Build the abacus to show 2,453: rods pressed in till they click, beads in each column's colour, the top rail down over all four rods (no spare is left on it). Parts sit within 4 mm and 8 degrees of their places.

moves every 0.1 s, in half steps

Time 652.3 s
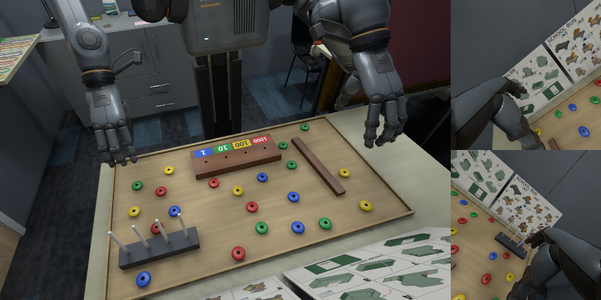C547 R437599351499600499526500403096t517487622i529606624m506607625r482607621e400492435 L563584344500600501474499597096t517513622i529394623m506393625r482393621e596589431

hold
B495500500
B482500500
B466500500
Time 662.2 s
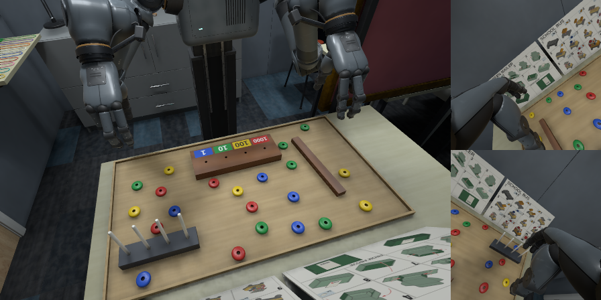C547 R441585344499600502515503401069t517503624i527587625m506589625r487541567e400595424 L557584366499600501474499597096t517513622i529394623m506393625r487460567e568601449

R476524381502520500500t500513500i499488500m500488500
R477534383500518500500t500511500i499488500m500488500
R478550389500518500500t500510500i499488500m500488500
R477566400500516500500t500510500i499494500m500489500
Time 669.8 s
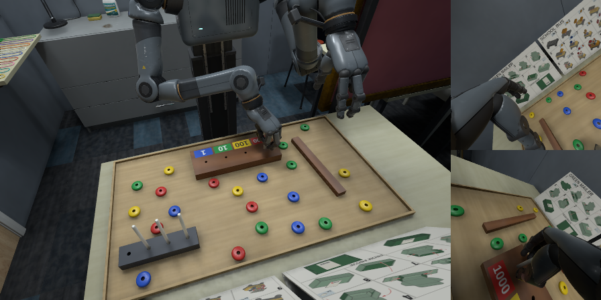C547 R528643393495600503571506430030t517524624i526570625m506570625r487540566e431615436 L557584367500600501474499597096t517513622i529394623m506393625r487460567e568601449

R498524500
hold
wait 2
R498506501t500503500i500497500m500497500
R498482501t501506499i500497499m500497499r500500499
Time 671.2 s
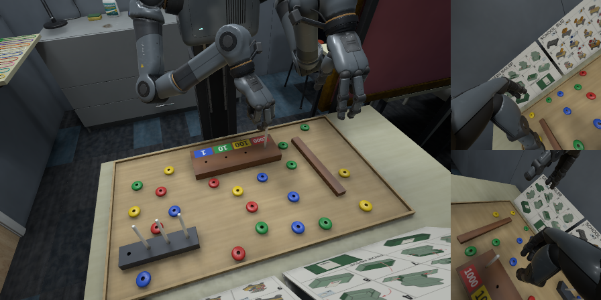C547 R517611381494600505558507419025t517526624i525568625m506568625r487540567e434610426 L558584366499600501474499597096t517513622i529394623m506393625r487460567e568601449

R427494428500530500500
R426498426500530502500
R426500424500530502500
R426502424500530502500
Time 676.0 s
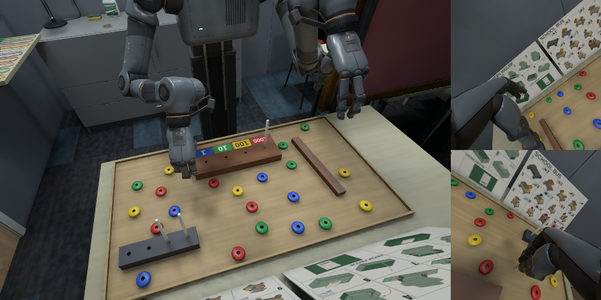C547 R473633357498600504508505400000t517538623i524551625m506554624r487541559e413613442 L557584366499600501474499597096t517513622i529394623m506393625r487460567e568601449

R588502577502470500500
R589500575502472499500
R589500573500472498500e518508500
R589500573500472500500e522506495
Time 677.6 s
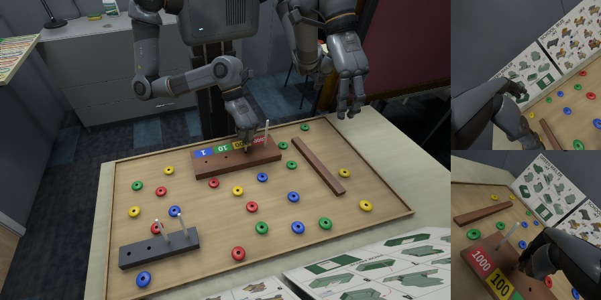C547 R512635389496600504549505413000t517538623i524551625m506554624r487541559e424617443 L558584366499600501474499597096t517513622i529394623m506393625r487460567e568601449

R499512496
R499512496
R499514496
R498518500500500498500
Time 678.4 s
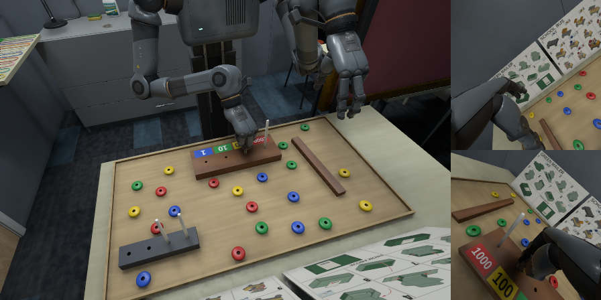C547 R511641388498600503549504413000t517538624i524551625m506553624r487541559e422617446 L557584366499600501474499597096t517513622i529394623m506393625r487460567e568601449

hold
R500502500i500498499m500499499r500500501
R500510500t500500499i500503500m500503500r500499502
R502520500t500491500i501511501m500511500r500499504
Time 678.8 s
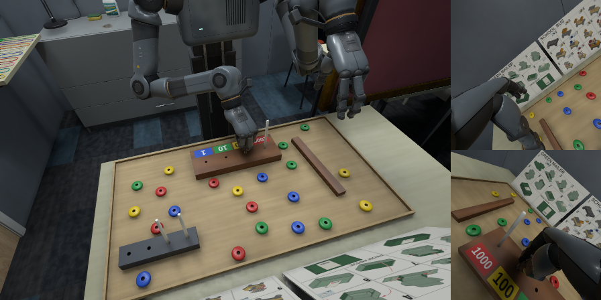C547 R511642388498600503549504413000t517537623i524552625m506554624r487541561e422617446 L558584366499600501474499597096t517513622i529394623m506393625r487460567e568601449

R502522499t500486500i502518500m500513500r500499505
R502524499t500486500m500515500r500499505
R502524499t500491500i501511499
R500524498r500500501
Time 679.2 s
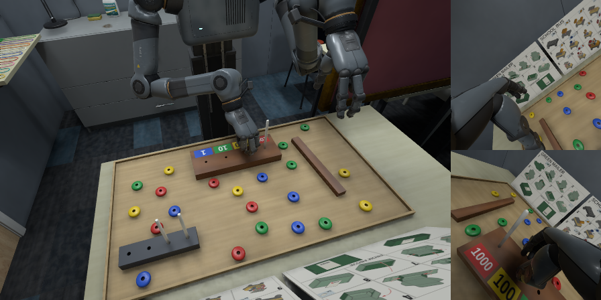C547 R512644388499600502549502413030t517523623i526569625m506570624r487540567e422617446 L557584367499600501474499597096t517513622i529394623m506393625r487460567e568601449

Rt500499500
hold
hold
hold
R498504501t500503500i500498500m500498500
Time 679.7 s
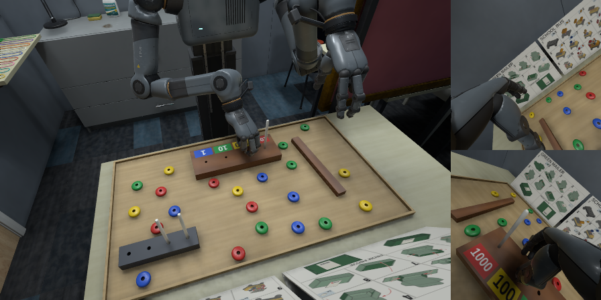C547 R512644388499600502549503413032t517523623i526571624m506571624r487540567e422617446 L557584367499600501474499597096t517513622i529394623m506393625r487460567e568601449

R498478501i500499500m500499500
R500434498t500506499i500498500m500498500r500500498e512494476
R500392498t500502500i500498500m500497500r500500501e524490461
R496374499t500502500i500499500m500499500r500500499e536488453 L500498502
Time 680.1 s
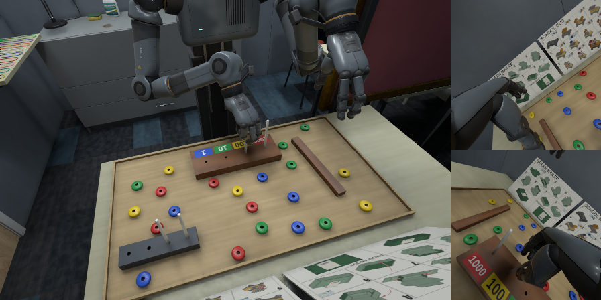C547 R512627387498600503549504413025t517527623i525568624m506568624r487540566e425617441 L558584366499600501474499597096t517513622i529394623m506393625r487460567e568601449

R493370494500502500500t500499500i500499500m500499500r500500501e545484449
R483380475502506500500t500501500e544478445
R470398455501510502500t500504499i500498500m500498500r500500498
R454430437501516502500t501500500i500501500m500500501r500500501
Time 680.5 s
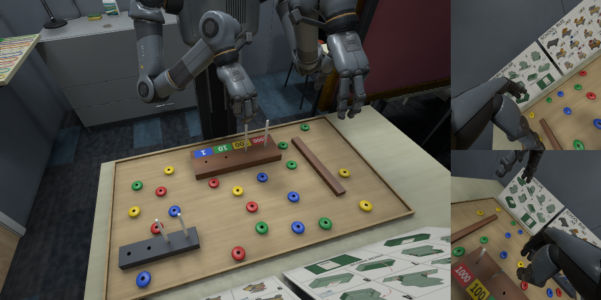C547 R507603381498600504544504410022t517529623i525567624m506567624r487540565e434612430 L558584366499600501474499597096t517513622i529394623m506393625r487460567e568601449

R441458422500520500500t500504500i500498500m500498500r500500499
R434480409500522500500t500497501i500501500m500500501r500500501
R431494405500524502500r500500501
R431500403500524502500i500501500m500501500r500500501
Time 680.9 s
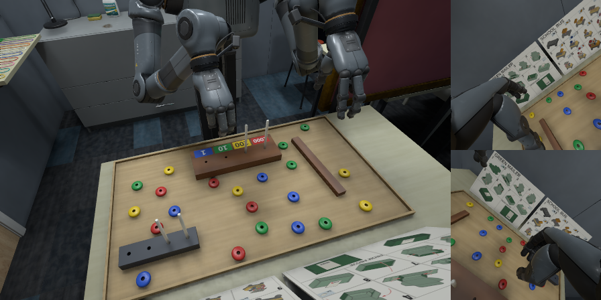C547 R492599361499600505528505404024t517527624i525568624m506567625r487540566e432608424 L558584366499600501474499597096t517513622i529394623m506393625r487460567e568601449

R431502403500524502500
R429502404500526502500
R429502404498526501500
R431506405498524500500
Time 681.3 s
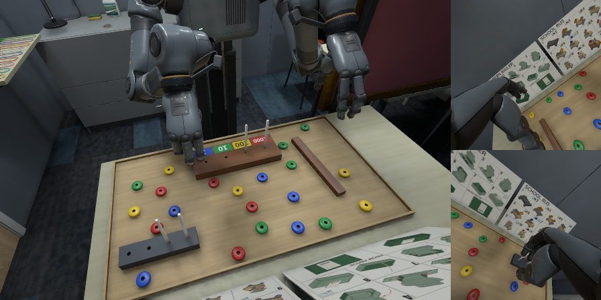C547 R477599340499600506509506401025t517526624i525568624m506568625r487540567e429603418 L558584366499600501474499597096t517513622i529394623m506393625r487460567e568601449

R431512405500524500500
R431520405500524502500
R434530408498524501500
R442548418498520501500
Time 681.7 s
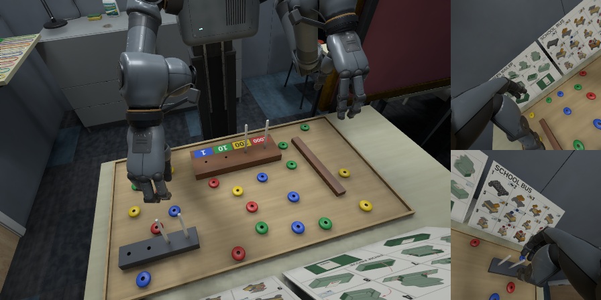C547 R462604319500600507492507401025t517526624i525568624m506568625r487540567e428597412 L558584366499600501474499597096t517513622i529394623m506393625r487460567e568601449

R453560433498516501500
R471558460498510501500
R487546485498506501500
R497528497
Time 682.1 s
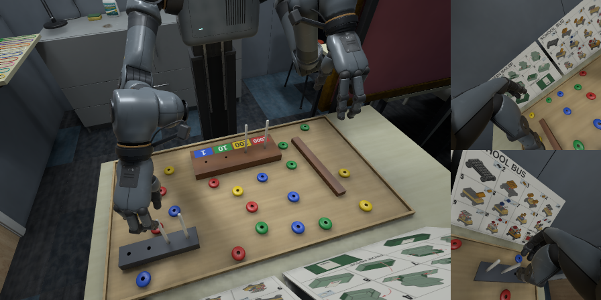C547 R456616312500600507485507401025t517526624i525568624m506568625r487540567e428596411 L558584366499600501474499597096t517513622i529394623m506393625r487460567e568601449

hold
hold
hold
R502518500t500506500i500496500m500495500
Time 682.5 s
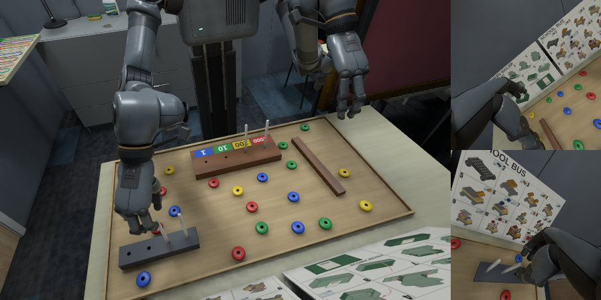C547 R457616312500600506485506401025t517526624i525568624m506568625r487540567e428597412 L558584366499600501474499597096t517513622i529394623m506393625r487460567e568601449

R504538501498500500500
R504560501i500496500m500495500e494516517
R502576500t500505500i500496500m500495500
R500580500t500504500i500496500m500495500
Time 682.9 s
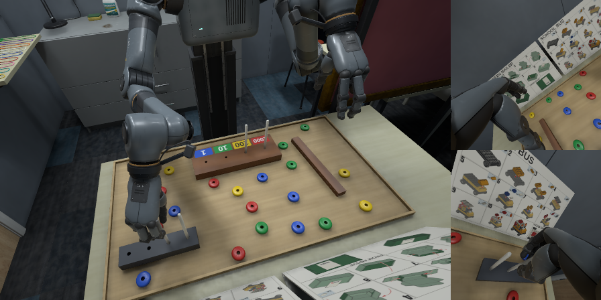C547 R457630312500600505485505401012t517533624i525563624m506561625r487540567e427600415 L558584366499600501474499597096t517513622i529394623m506393625r487460567e568601449

R500576500t500504500i500496500m500495500
R500560500t500505500i500496500m500495500
R500544502t500505500i500496500m500495500
R500526502t500505500i500496500m500495500
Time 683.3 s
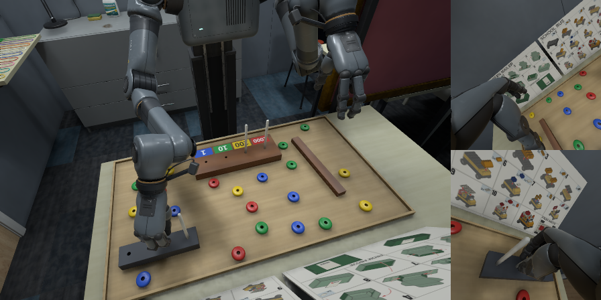C547 R457642312500600505485505401002t517538624i524558625m506555625r487540567e428602417 L558584366499600501474499597096t517513622i529394623m506393625r487460567e568601449

R500514500t500505500i500495500m500495500
Rt500500499i500495500m500500499
R500502500t500500499i500495500m500501499
R500488500t500506498i500499499m500497499r500500499
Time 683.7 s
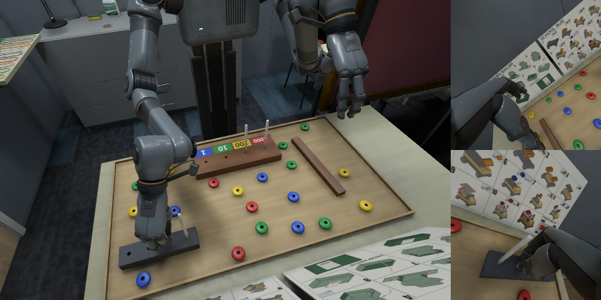C547 R457643312500600505485505401000t517538624i524554625m506555624r487540567e428602417 L558584366499600501474499597096t517513622i529394623m506393625r487460567e568601449

R500468502t501509498i500498499m500495499r500500497
R497454514500496500500t501507499i500500499m500496499
R496454534500494500500r500500497
R498470567500488500500r500500497
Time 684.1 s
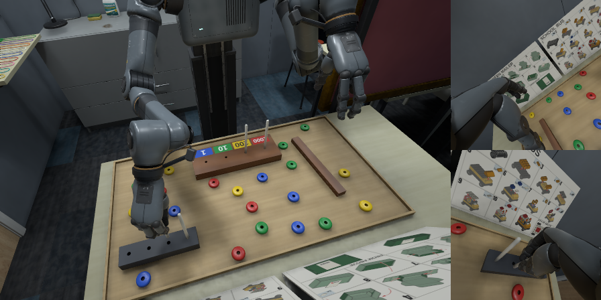C547 R457634317500600505488505401000t517540624i524556625m506553625r487540563e426603419 L558584366499600501474499597096t517513622i529394623m506393625r487460567e568601449

R505486596500480500500i500498499e453536567
R520496612500478500500t500506498i500497499r500501498e455536575
R534500613500476500500r500501498
R547502610502476500500t500507498m500497499
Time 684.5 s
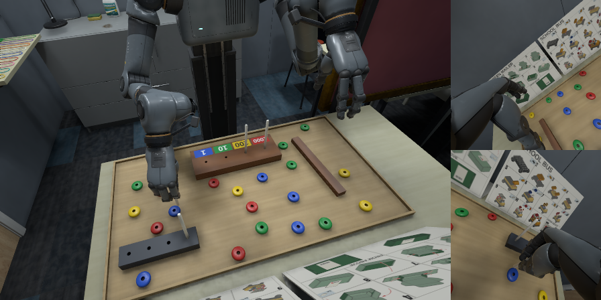C547 R462633340499600504505504400000t518541624i524556625m506553625r487541561e417611435 L557584366499600501474499597096t517513622i529394623m506393625r487460567e568601449

R556500607502476500500r500501498
R563502604502476500500
R568502601502476499500t499506498i500496499m500496498
R573500598502476499500
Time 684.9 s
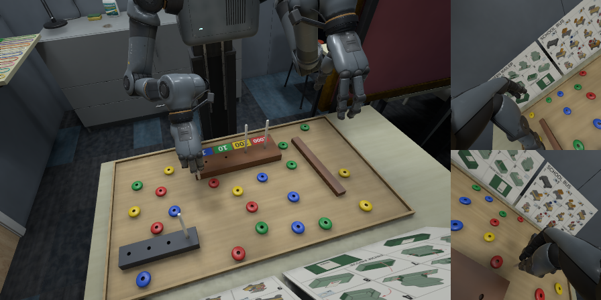C547 R476633363498600504523504403000t517541624i524556625m506553625r487542559e415615447 L558584366499600501474499597096t517513622i529394623m506393625r487460567e568601449

R576500593502476500500
R577502589502478500500
R573502582500480498500
R555500559500484498500
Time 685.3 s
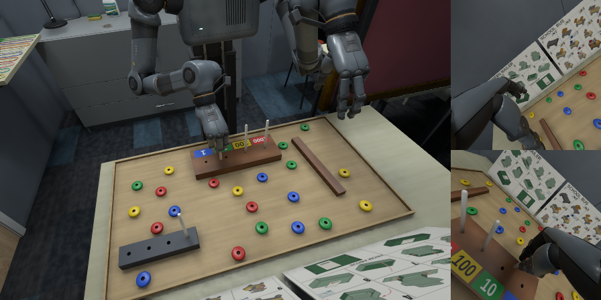C547 R492633381498600503538504408000t517541624i524556625m506553625r487542559e417618453 L558584366499600501474499597096t517513622i529394623m506393625r487460567e568601449

R534500537502490500500
R517502516
hold
hold
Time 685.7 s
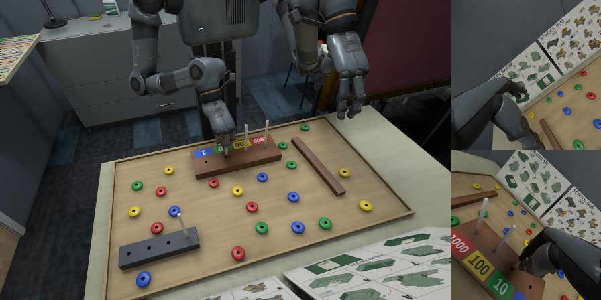C547 R495634384497600504541505409000t517541624i524556625m506553625r487542559e418618454 L558584366499600501474499597096t517513622i529394623m506393625r487460567e568601449

hold
R497506503
R496514507
R497514503
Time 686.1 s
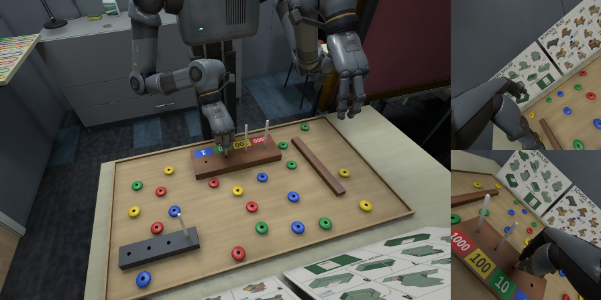C547 R494636385497600504541505409000t517541624i524556625m506553625r487542559e418618455 L558584366499600501474499597096t517513622i529394623m506393625r487460567e568601449

R497512497
R497512495
R499514496
R500518498502498500500
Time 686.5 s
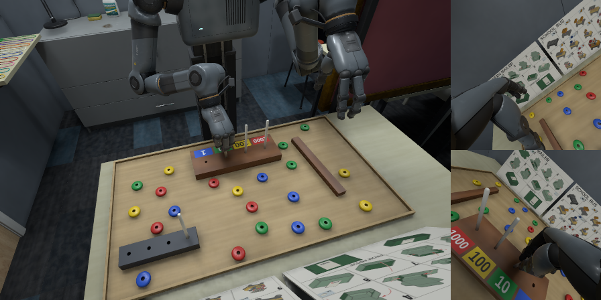C547 R494639384497600504541505409000t517540624i524555625m506553625r487542559e417618456 L558584366499600501474499597096t517513622i529394623m506393625r487460567e568601449

R502520500504498501500t500506498i500498499m500497499
R500512500t500505498m500498499r500500501
hold
R500500500
Rr500499501
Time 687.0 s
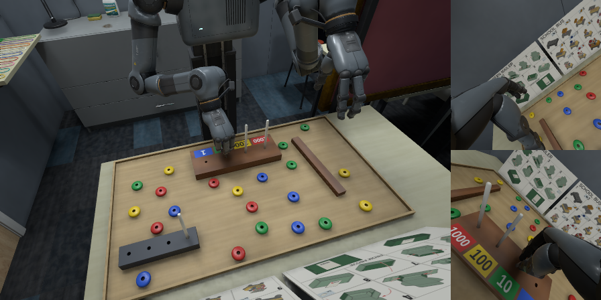C547 R494641384497600506541507409000t517540624i524556625m506553625r487542560e417618456 L558584366499600501474499597096t517513622i529394623m506393625r487460567e568601449

R500502500t500504499i500498499m500498499
R502510499t500501500i500499500m500499500r500501500
R502520499t500499500i500501500m500501500r500501499
R502522499t500499500i500502500m500502500
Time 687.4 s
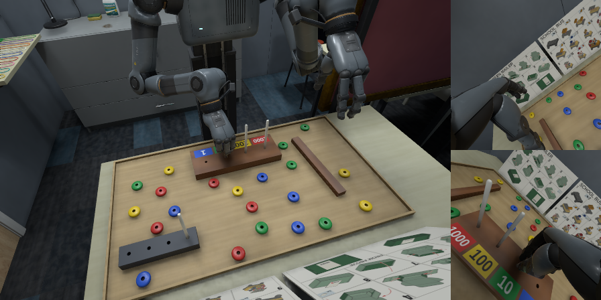C547 R494642384497600505541506409000t517539624i524556625m506553625r487542560e417618456 L558584366499600501474499597096t517513622i529394623m506393625r487460567e568601449

R502524499t500499499i500503500m500503500
R503524497t500499499i500503500m500504500
R501528496t500495499i501506500m500508500r500499501
Rt501489499i501510500m500512500r500499504
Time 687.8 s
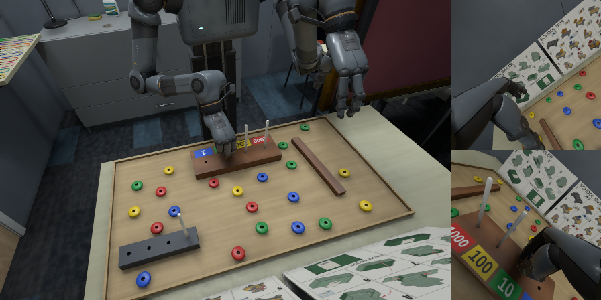C547 R495644383498600504541505409007t516535624i525559625m506557624r487542560e417618456 L557584367500600501474499597096t517513622i529394623m506393625r487460567e568601449

Rt501484499i501513500m500514500r500499505
Rt500488500i501508500r500499505
Rt500495500m500505500
R498520501t499503501i500497500m500498500r500499502
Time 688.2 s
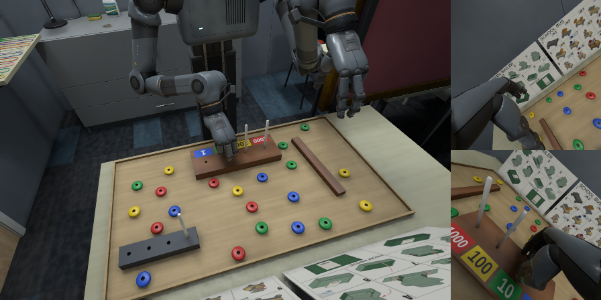C547 R495644383498600504541505409033t517521623i526571625m506571625r487540565e417618456 L558584367499600501474499597096t517513622i529394623m506393625r487460567e568601449

R498504501t500508500i500498500r500500501e498498493
R498478501t500503500m500498500r500500501e499498485
R498432500t500503500i500499500m500499500
R500388500t500499500
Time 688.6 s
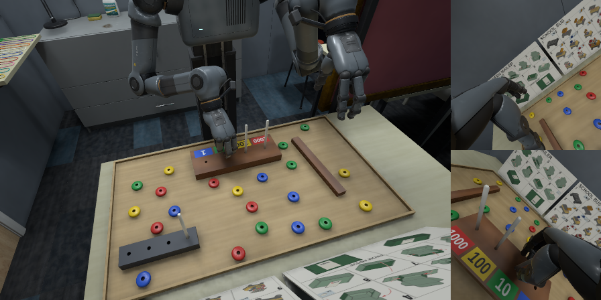C547 R495640383497600506541507409025t517527623i525568625m506568624r487540566e418618453 L558585366499600501474499597096t517513622i529394623m506393625r487460567e568601449

R500374502
R499376496
R492396475502504500500
R481418450502508500500
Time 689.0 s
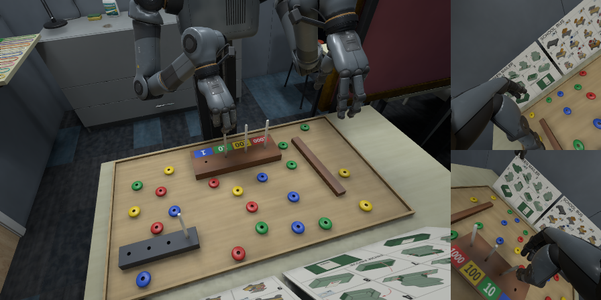C547 R494611381497600506540507409025t517526623i525568625m506568624r487540567e427616440 L558584366499600501474499597096t517513622i529394623m506393625r487460567e568601449

R469444418500510502500
R458464393500514502500
R453482381500516500500
R454494379498516500500
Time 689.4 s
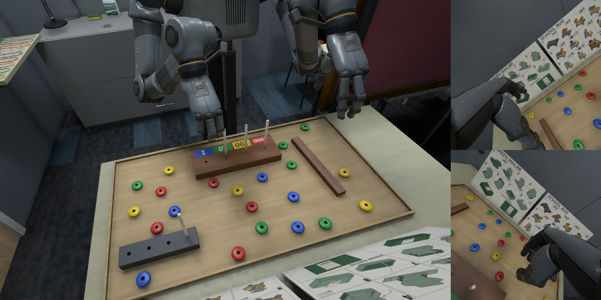C547 R486602360497600507531508405025t517526623i525568625m506568624r487540567e430610427 L558584366499600501474499597096t517513622i529394623m506393625r487460567e568601449

R454500377498516500500
R454502377498516500500
R454508379498516501500
R455518382498516501500
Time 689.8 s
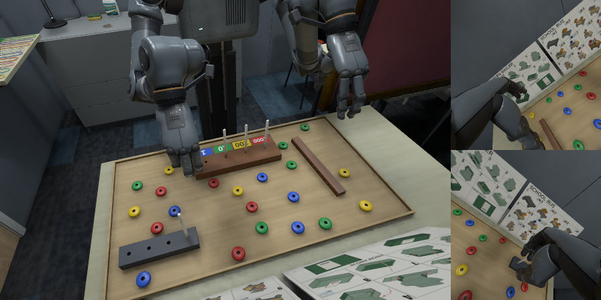C547 R476602334498600508520508402025t517526623i525568625m506568624r487540567e431602416 L558584366499600501474499597096t517513622i529394623m506393625r487460567e568601449

R459540397496514501500
R469558418496512501500
R479560452
R491548479498504500500
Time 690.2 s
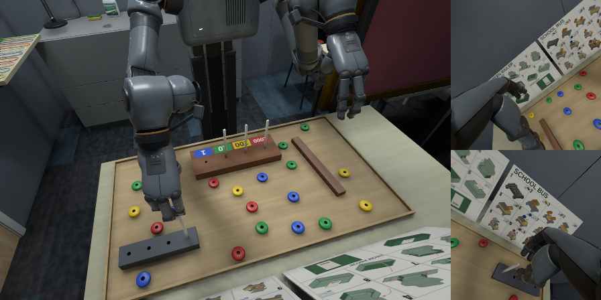C547 R469612316498600507512507401025t517526623i525568625m506568624r487540567e431597411 L558584366499600501474499597096t517513622i529394623m506393625r487460567e568601449

R497530495
hold
hold
hold
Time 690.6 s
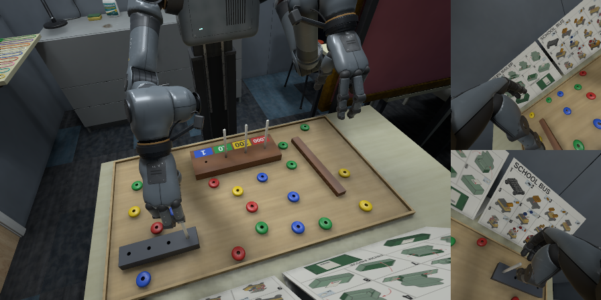C547 R469616315499600507511507401025t517526623i525568625m506568624r487540567e431598412 L558584366499600501474499597096t517513622i529394623m506393625r487460567e568601449

R502518500498500501500t500504500i500496500m500495500 L493500496500504500500t500495502i499505501m500506500
R501538502496500501500 L485500492500508500500t500489502i499511501m500511500
R500562502t500504500i500495500m500495500 L473500485500516500500t500489502i499511501m500512500
R500578500t500504500i500495500m500495500 L462502478500524500500t500490500i499512500m500512500
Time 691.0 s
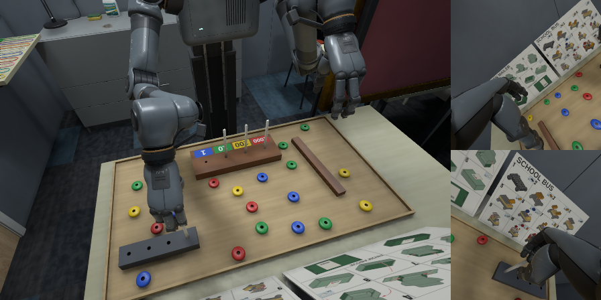C547 R469624315498600505511505401018t517529623i525564625m506563625r487540567e431601415 L554584364499600501481499598084t517504624i528404625m506403625r487460567e568600448

R500582500t500504500i500495500m500495500 L453506472500530500500t500490500i499512500m500512500
R500574500i500495500m500495500e497512514 L448508469500532500500t500490500i499511500m500512500
R500560500t500504500i500495500m500495500 L446510468498534500500t500488500i499511500m500512500e497488487
R498544500t500504500i500495500m500495500 L446516470498534500500t500490500i500505500m500505500e513484489
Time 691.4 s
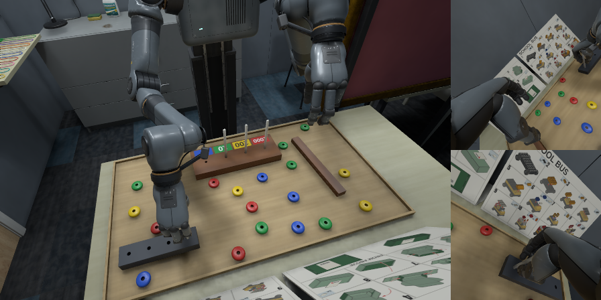C547 R469638315498600505511505401009t517533623i525559625m506558625r487540567e431603418 L545586359500600501501499600062t517494624i527416625m506415625r487460567e566598445

R500528500t500504500i500495500m500495500 L448522471498532500500t500497500i500504500m500505500e511486490
R502514500t500504500i499495500m500495500 L449528471500532500500t500497500m500502500
R500506500t500504500 L448534469500534500500t500501500m500501500
R500500502t500502499i500499499m500499499 L450540469498532501500t500495499i500503499m500503499r500499498
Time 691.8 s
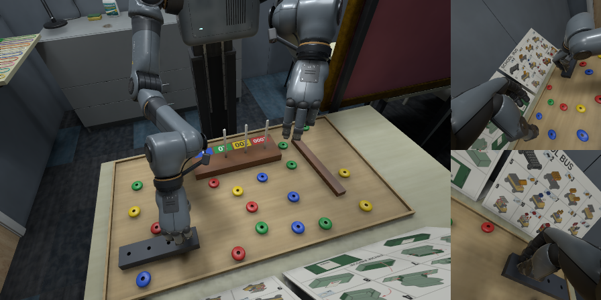C547 R469643315498600505511505401000t517536624i524554625m506553625r487540567e431604419 L533591352501600501527499596050t517487624i526421625m506421625r487460567e566595442

R498484501t501505498i500498498m500498498r500500497 L451546472498530501500t500501500i500501500m500501500r500499500
R499466504t500504498 L453554474500528500500t500496500i500502500m500502500r500500499e499492494
R502454515500498500500t500505499i500497499m500497499r500500497 L459564475500526500500t499500500i500499500m500499500r500500501e510490494
R505456536500496500500r500500497 L464572479498524500500t500499500i500499500m500499500e500498498
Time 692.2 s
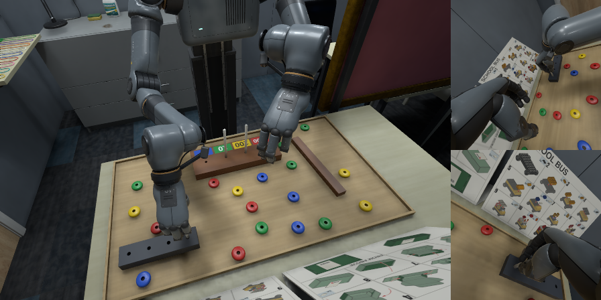C547 R469637316498600505511505401000t517537623i524553624m506552624r487540564e430604419 L521604345501600501550499587045t517485624i526423625m506423624r487459566e565593440

R510472575500494500500 L467578482498522501500r500500501
R514486609500490500500t500505499r500501498 L469584484500520502500e496502501
R516496628502488500500t501506498i500496499r500501498 L474590487500516500500e502500500
R517500632502488500500 L482592489498512500500e495504503
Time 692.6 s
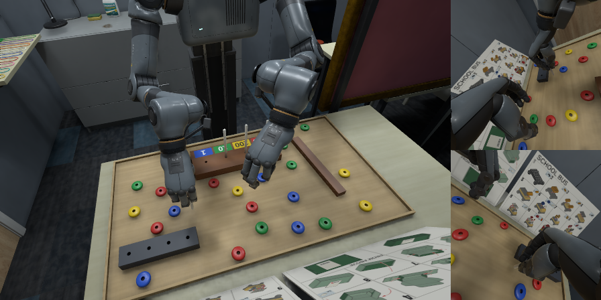C547 R472633337498600504518504402000t517537624i524553624m506552625r487541561e424612432 L514622342501600501563499578047t517485624i526422625m506422624r487459567e564593440

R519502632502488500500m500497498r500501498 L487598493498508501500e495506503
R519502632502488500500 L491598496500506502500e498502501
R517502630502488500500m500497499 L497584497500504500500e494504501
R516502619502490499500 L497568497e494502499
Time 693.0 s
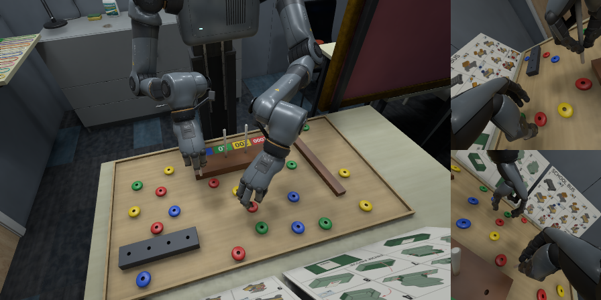C547 R476634366497600504527504404000t517538623i524553625m506552624r487542559e418618452 L512642340501600500567499574047t517485624i526422625m506421624r487459567e562594440

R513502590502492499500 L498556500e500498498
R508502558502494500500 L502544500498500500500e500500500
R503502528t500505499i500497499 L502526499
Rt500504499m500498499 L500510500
